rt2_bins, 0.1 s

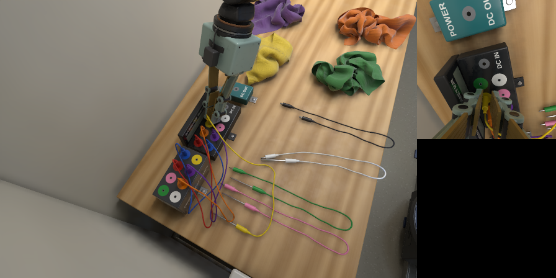R 1069 242 64, 13 39 -91, -93 38 3, 16. Base. Camera 825 552 615, 34 -36 -87, -87 -47 -14

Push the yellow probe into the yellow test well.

0 128 126 134 128 128 128 231 128 128 128
